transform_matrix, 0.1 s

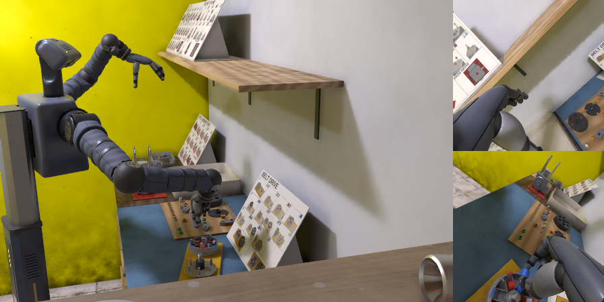R 389 -407 914, -7 3 -100, 32 95 1, 3, tips 15 34 124, 16 58 126, 6 45 65, -10 42 57, -22 41 52. L 469 71 1373, 25 -6 -97, -85 46 -24, 96, tips 15 12 123, 21 -106 124, 4 -106 125, -13 -107 122, -28 -104 102. Camera -461 -1789 1609, 56 79 -26, 81 -58 -1
right matrix: -0.944 0.321 -0.073 0.389 0.319 0.947 0.030 -0.407 0.079 0.005 -0.997 0.914; gripper: 0.003; thumb: 0.015 0.034 0.124; index: 0.016 0.058 0.126; middle: 0.006 0.045 0.065; ring: -0.010 0.042 0.057; little: -0.022 0.041 0.052
left matrix: -0.459 -0.853 0.247 0.469 -0.886 0.461 -0.056 0.071 -0.066 -0.244 -0.967 1.373; gripper: 0.096; thumb: 0.015 0.012 0.123; index: 0.021 -0.106 0.124; middle: 0.004 -0.106 0.125; ring: -0.013 -0.107 0.122; little: -0.028 -0.104 0.102

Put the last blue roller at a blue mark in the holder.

right matrix: -0.977 0.192 -0.089 0.374 0.190 0.981 0.027 -0.432 0.092 0.010 -0.996 0.892; gripper: 0.000; thumb: 0.015 0.041 0.122; index: 0.017 0.051 0.124; middle: 0.006 0.045 0.064; ring: -0.011 0.042 0.057; little: -0.021 0.041 0.052
